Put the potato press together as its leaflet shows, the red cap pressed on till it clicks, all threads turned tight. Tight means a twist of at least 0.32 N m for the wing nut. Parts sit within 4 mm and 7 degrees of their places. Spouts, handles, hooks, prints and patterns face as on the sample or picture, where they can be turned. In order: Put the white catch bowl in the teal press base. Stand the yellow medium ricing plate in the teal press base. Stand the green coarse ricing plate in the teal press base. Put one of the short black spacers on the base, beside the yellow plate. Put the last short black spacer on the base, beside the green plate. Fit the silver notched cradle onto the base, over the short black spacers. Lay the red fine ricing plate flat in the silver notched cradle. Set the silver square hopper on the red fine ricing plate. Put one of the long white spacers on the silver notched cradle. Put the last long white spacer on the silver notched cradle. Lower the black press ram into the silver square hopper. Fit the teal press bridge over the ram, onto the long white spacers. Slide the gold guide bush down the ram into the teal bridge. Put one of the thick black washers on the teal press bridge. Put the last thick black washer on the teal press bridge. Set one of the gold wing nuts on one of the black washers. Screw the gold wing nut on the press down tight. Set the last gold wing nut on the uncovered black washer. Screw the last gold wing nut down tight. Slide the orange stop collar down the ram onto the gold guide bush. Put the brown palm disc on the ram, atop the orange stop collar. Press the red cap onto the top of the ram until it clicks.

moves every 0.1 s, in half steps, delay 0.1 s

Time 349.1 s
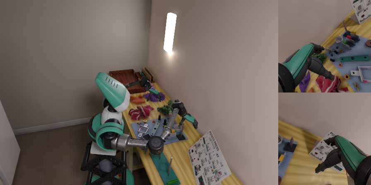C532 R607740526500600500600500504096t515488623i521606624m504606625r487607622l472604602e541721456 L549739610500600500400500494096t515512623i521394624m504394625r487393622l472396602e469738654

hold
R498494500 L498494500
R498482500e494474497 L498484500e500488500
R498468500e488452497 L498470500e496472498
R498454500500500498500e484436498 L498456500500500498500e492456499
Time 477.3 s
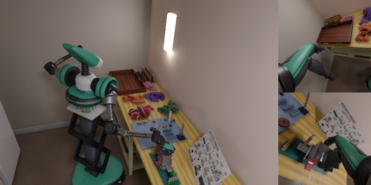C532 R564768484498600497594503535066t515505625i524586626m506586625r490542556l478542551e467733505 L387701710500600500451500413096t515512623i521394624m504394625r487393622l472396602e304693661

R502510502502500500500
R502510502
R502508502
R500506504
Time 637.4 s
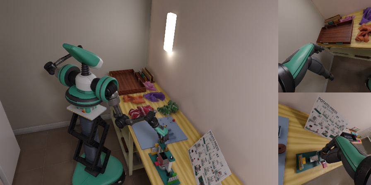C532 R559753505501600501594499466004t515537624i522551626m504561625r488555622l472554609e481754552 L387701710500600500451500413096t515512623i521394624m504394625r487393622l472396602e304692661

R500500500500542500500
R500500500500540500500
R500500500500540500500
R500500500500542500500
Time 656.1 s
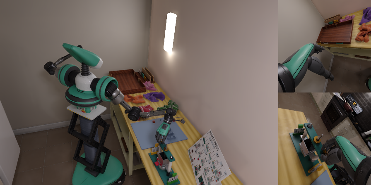C532 R561753500500600500445501416023t514530623i524564625m504571625r487569622l472565609e506740558 L386701710500600500451500413096t515512623i521394624m504394625r487393622l472396602e304692661

Rr500499500
Ri499500500
hold
hold
R498478500500496498500e507496509
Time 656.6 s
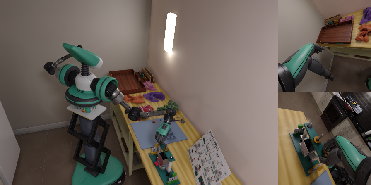C532 R561753499501600500446501416029t514525624i521568625m504569625r488569622l472570609e506740558 L387701710500600500451500413096t515512623i521394624m504394625r487393622l472396602e304692661

R498458500500490498500e512490516
R500466502500478500500e504496521
R500486504500466500500
R499498506500462500500
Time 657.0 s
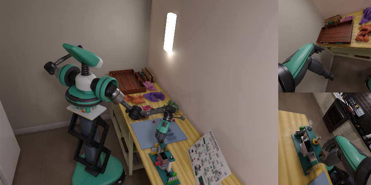C532 R561747500501600501456501410029t514525624i521568625m504569625r488569622l472570609e506739561 L386701710500600500451500413096t515512623i521394624m504394625r487393622l472396602e304692661

R502498504500462500500
R502498504500462500500
R500498504500462500500
R500500504500462500500
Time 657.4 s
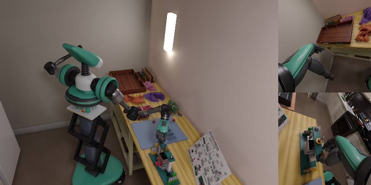C532 R561746501501600501480501402029t514525624i521568625m504569625r488569622l472570609e502743562 L386701710500600500451500413096t515512623i521394624m504394625r487393622l472396602e304692661

R502498504500462498500
R500498504500462498500
R500498504500462500500
R500500504498462500500
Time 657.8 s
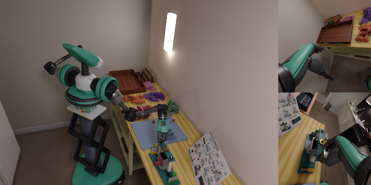C532 R561746502502600501512501401029t514525624i521568625m504569625r488569622l472570609e497747562 L386701710500600500451500413096t515512623i521394624m504394625r487393622l472396602e304692661

R498500504500462500500
R498500504500462500500e479514490
R498500504500462500500
R498500504500462500500
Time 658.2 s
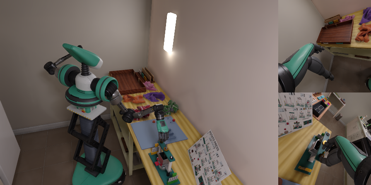C532 R561746503501600501540500408029t514525624i521568625m504569625r488569622l472570609e492750561 L386701710500600500451500413096t515512623i521394624m504394625r487393622l472396602e304692661

R500498504500462500500
R498500504500462500500
R498500504500462500500
R496500502500462498500
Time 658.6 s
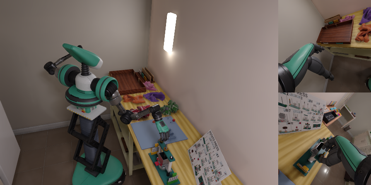C532 R561746504501600501564500423029t514525624i521568625m504569625r488569622l472570609e490751559 L386701710500600500451500413096t515512623i521394624m504394625r487393622l472396602e304692661

R496500502500462498500
R496500502500462500500
R498498502500462500500
R498498502500462500500
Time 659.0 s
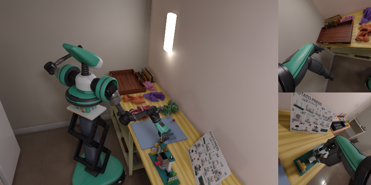C532 R560746504501600501583499445029t514525624i521568625m504569625r488569622l472570609e488752556 L386701710500600500451500413096t515512623i521394624m504394625r487393622l472396602e304692661

R496500502500462500500
R496500502500462500500
R496500502500462500500
R496500502500462500500
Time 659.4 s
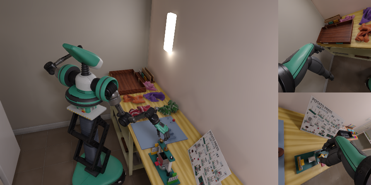C532 R559746505501600501596499471029t514525624i521568625m504569625r488569622l472570609e487752552 L386701710500600500451500413096t515512623i521394624m504394625r487393622l472396602e304692661

R496500500500462500500
R496500500500462500500
R496498500500462500500
R496498500500462500500
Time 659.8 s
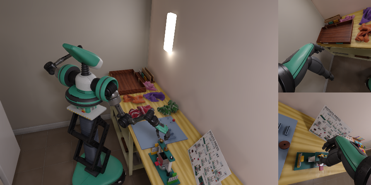C532 R558746505501600501600499499029t514525624i521568625m504569625r488569622l472570609e488750547 L386701710500600500451500413096t515512623i521394624m504394625r487393622l472396602e304692661

R494502499502462500500
R496506500502464500500
R496512500500468500500e489496471
R498524500500480500500e480504482
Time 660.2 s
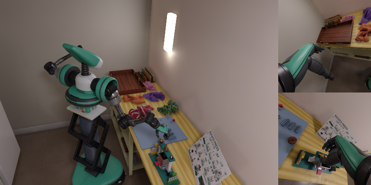C532 R557747505501600501596499527029t514525624i521568625m504569625r488569622l472570609e488749541 L386701710500600500451500413096t515512623i521394624m504394625r487393622l472396602e304692661

R498534500
R500526500
hold
hold
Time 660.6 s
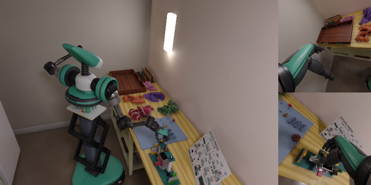C532 R557753505501600501595499532029t514525624i521568625m504569625r488569622l472571609e485750541 L386701709500600500451500413096t515512623i521394624m504394625r487393622l472396602e304692661

hold
R496498502500494502500t501506500i500496500m500495500r500495500l500495500
R494498501500490502500e492498481
R496498500500492500500t500505500i500496500m500495500r500495500l500495500
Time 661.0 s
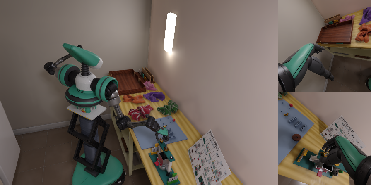C532 R556752505500600501593499536021t515529624i521565625m504565625r488565622l472567609e484750540 L387701710500600500451500413096t515512623i521394624m504394625r487393622l472396602e304692661

Rt500504500i500496500m500495500r500494500l501495500
R500500500t500504500i500496500m500495500r500495500l501495500
Rt500505500i500496500m501500500r500494500l500495500
R500500500t500505500i500496500r500494500l500495500
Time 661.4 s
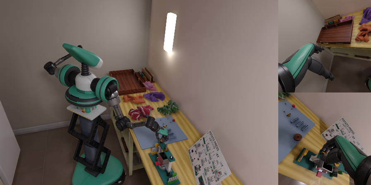C532 R556752505501600501593499537012t515534625i521561625m504562626r488559622l473561609e484750539 L387701710500600500451500413096t515512623i521394624m504394625r487393622l472396602e304692661

Rt500505500i500496500m500501499r500494500l500495500
Rt500505500i500495500r500494500l500495500
Rt500505500i500495500r500499499l500495500
R500500500500504502500t500500499i500495500l500497500
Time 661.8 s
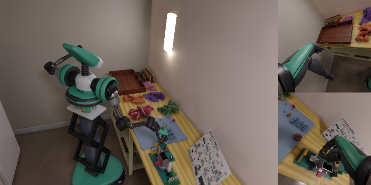C532 R556752505501600501593499537006t515538625i521556626m504563625r487555623l472554609e484750539 L387701710500600500451500413096t515512623i521394624m504394625r487393622l472396602e304692661

R500502500500518502500t500508497i500497499m500498500l500502500
R502502500500532500500t502518493i499491496m500495499r501496498
R502502502500538500500t503528487i499487493m501493497r501495498
R504502502500538500500t503527487i499486493m501493497
